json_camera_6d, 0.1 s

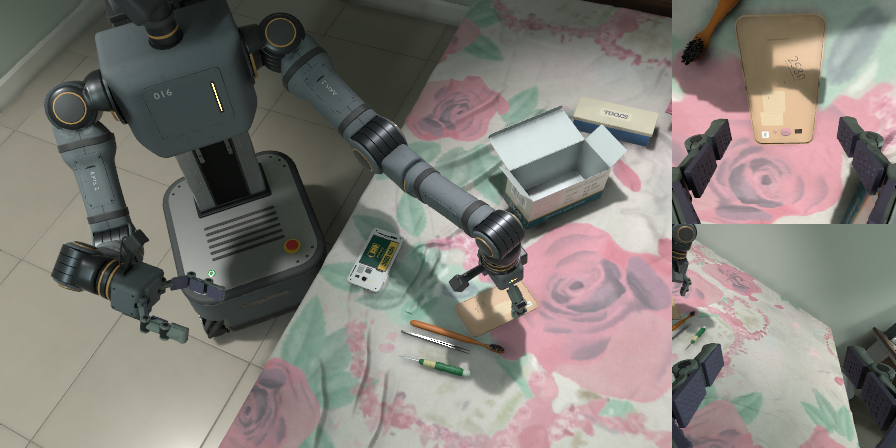R -197 138 986, 93 31 -18, -31 41 -86, 106. L 327 134 1273, 24 51 83, -41 -72 56, 96. Camera 1204, -11 -57 -82
{"right": {"position": [-0.197, 0.138, 0.986], "rotation": [0.191, -0.856, -0.481, -0.305, 0.414, -0.858], "gripper": 0.106}, "left": {"position": [0.327, 0.134, 1.273], "rotation": [-0.882, 0.469, -0.036, -0.407, -0.721, 0.560], "gripper": 0.096}}

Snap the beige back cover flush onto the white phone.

{"right": {"position": [-0.197, 0.139, 0.987], "rotation": [0.191, -0.855, -0.481, -0.306, 0.414, -0.857], "gripper": 0.106}, "left": {"position": [0.329, 0.138, 1.279], "rotation": [-0.882, 0.469, -0.036, -0.407, -0.722, 0.560], "gripper": 0.096}}
